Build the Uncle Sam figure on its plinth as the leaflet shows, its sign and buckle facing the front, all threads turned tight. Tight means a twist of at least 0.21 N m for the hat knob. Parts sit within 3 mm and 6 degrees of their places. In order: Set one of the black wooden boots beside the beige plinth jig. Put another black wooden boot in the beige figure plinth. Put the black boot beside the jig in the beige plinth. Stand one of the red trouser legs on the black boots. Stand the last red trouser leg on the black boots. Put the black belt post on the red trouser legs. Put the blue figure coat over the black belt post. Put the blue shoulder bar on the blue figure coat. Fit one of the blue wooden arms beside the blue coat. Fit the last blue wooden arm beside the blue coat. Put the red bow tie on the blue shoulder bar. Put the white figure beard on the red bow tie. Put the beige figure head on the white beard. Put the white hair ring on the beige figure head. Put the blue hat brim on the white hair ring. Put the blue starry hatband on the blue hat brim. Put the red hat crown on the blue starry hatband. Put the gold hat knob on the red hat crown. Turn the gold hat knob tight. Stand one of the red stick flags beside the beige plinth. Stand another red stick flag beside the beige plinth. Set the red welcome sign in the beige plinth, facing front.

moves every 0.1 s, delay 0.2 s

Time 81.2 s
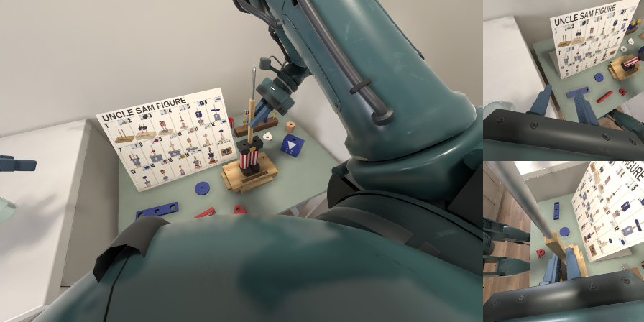C551 R506583348436570469457501590011e507500315 L393566297511582555598499481045e373531193 E471552

R500499500500500500500
R501500500
R501503500
R500507501
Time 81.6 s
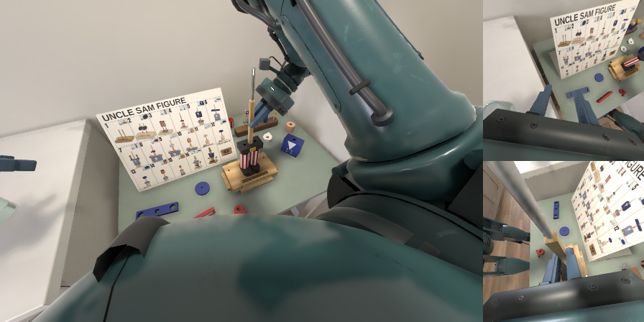C551 R506583348436571469457501590011e507500315 L394566297511582555598499481045e373531193 E471552

R500508501
R501506501
R501503500
hold
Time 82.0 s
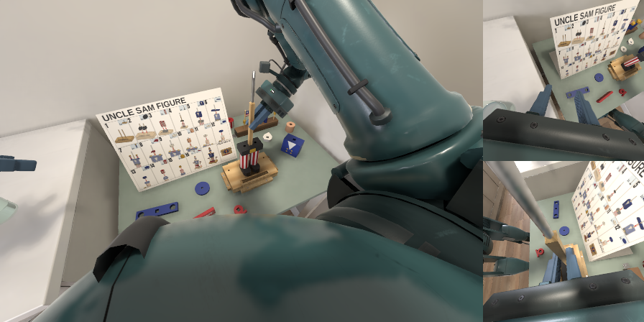C551 R506586348436570469457501590011e507501316 L394566297511582555598499481045e373531193 E471552

hold
R500501500500500499512
hold
hold
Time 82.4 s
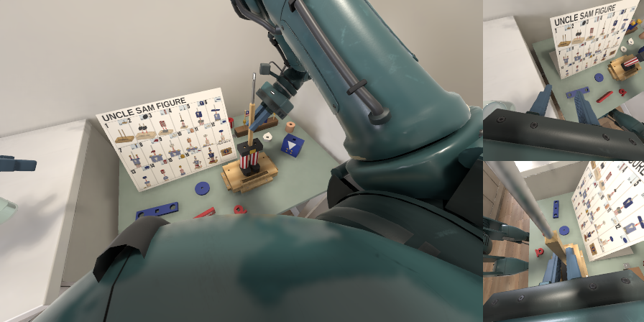C551 R506586348436570469457501590011e507502316 L394566297511582555598499481045e373531193 E471552

hold
R503497502
R508491504
R512486506
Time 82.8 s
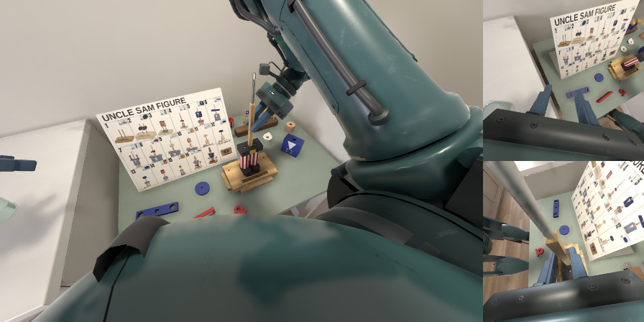C551 R506587348437571469457501590023e507502316 L394566297511582555598499481045e373531193 E471552

R514484506
R517487508500502500500
R519493509500505500500
R523504512501510500540
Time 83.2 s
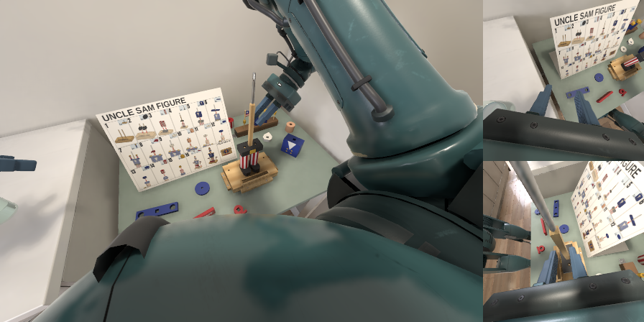C551 R511581350436571469458501591023e510500317 L394566297511582555598499481045e373531193 E471552

R525515514501515499500
R528523515500519498500
R529527516500521498500
R529528517501521498500
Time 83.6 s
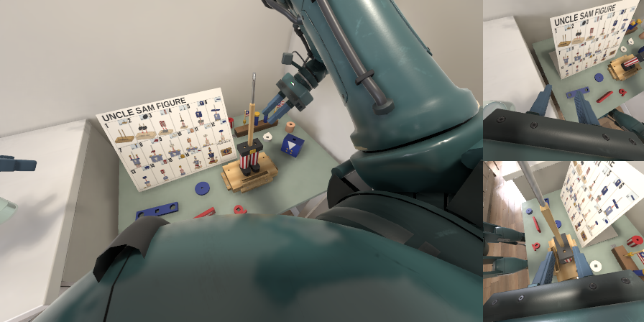C551 R521584356433572481473501596039e516500321 L393566297511582555598499481045e373531193 E471552

R529528516501521498500
R530527516500521498500
R531526516500521498500
R532525517500521498500
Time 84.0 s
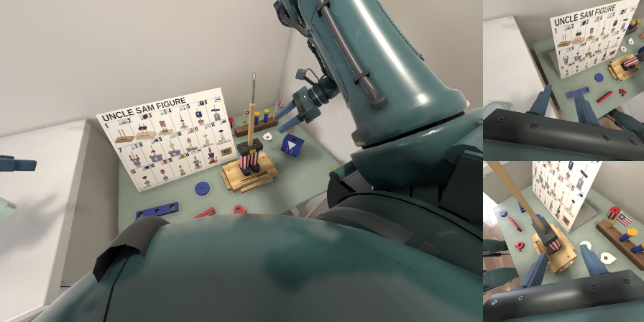C551 R533595363432573502503501600063e523505328 L393566297511582555598499481045e373531193 E471552

R532524516500522498500
R533525516500522498500
R533525516499521498500
R529525515499519499500
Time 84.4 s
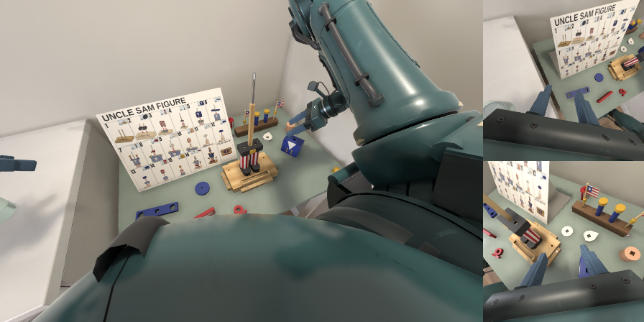C551 R546606370438575522534500594063e531512333 L393566297511582555598499481045e373531193 E471552

R524526513500516499500
R516525510500512499500
R506521506e499522505
R499514503e492520503
